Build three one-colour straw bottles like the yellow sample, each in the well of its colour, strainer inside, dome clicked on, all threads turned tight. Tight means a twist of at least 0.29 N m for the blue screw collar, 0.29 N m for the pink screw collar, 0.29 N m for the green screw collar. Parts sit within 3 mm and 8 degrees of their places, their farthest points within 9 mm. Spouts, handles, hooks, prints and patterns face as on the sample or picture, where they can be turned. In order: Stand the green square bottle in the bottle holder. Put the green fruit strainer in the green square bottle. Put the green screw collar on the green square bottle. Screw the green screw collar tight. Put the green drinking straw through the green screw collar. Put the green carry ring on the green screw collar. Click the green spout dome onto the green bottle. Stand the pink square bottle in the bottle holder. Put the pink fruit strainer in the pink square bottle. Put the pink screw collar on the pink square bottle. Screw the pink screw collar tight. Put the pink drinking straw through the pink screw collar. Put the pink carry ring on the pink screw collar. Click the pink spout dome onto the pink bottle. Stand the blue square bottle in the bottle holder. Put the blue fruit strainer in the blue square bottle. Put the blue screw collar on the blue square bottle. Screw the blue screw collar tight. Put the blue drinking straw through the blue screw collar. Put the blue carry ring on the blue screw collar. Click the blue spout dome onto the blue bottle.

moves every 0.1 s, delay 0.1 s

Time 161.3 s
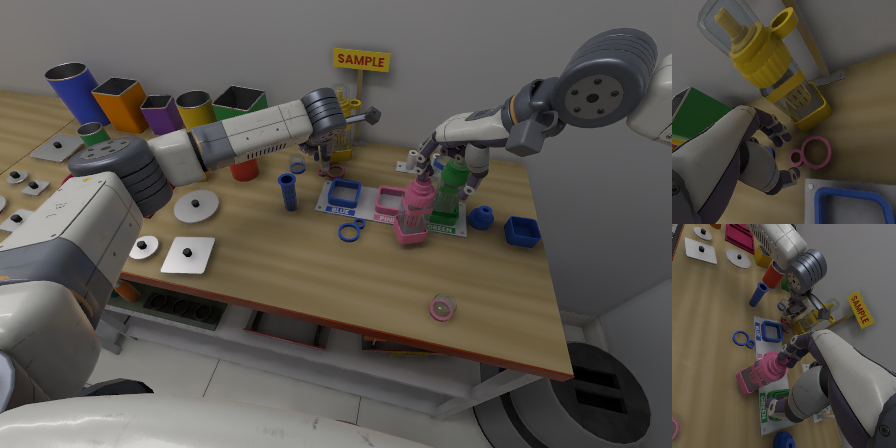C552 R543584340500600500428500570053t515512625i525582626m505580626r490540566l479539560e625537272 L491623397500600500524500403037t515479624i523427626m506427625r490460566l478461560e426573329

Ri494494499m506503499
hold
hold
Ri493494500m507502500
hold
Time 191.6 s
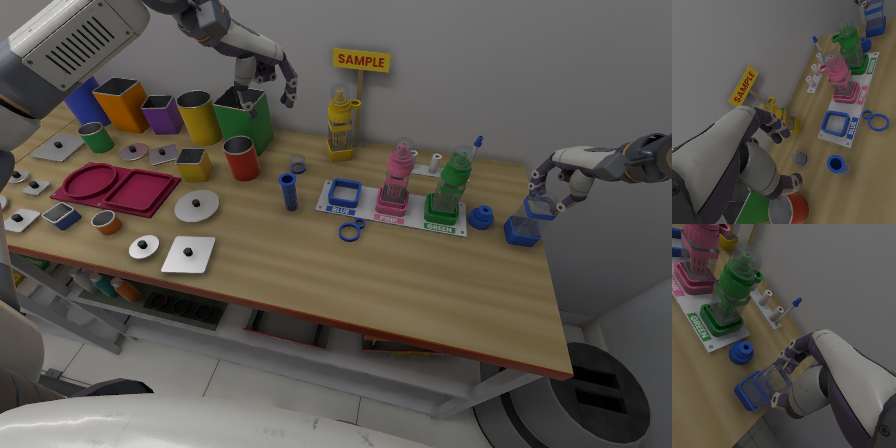C552 R598603349499600501475499597031t514523624i524569625m505568625r490543556l478542551e638546250 L471571375500600501420500440052t515487624i524420625m507420625r490460566l479461559e391554315

R490482492
R473477481e501490493
R458482471e501490493
R452489469500501499500e501492496
R449494472e498492505
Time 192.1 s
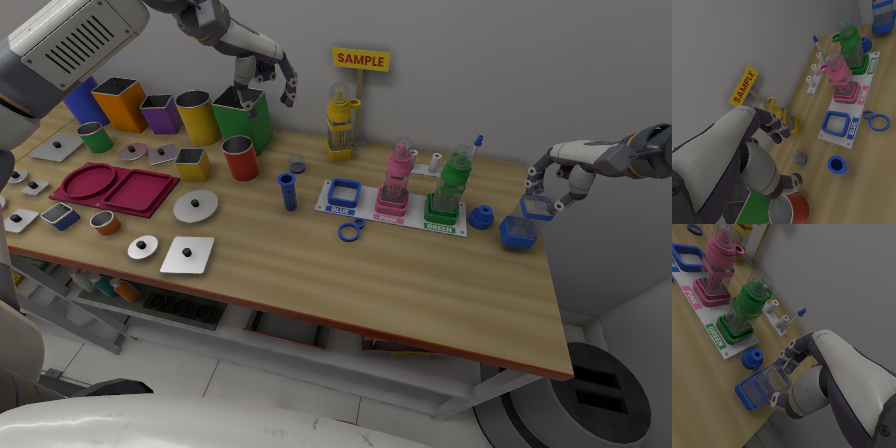C552 R589595341499600500474499597031t515523624i524569625m505568625r490543556l478542551e638543247 L471571375500600500420500440052t515487624i524420625m507420625r490460566l479461559e391553314

R448497476
R446497479
R445496483500501501500t501528491
R443496489
R443496498e476487547
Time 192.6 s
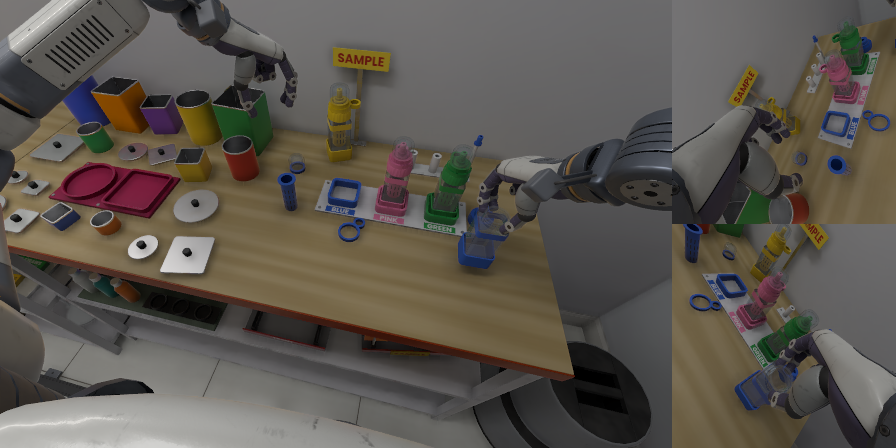C552 R562593329499600500476499597031t515523624i524569625m505568625r490543556l478542551e635539255 L471571375500600500420500440052t515487624i524420625m507420625r490460566l479461559e391553314

R443496507499501500500e468484553
R444496515
R447496523500501500500
R452496530
R457496537e456495539
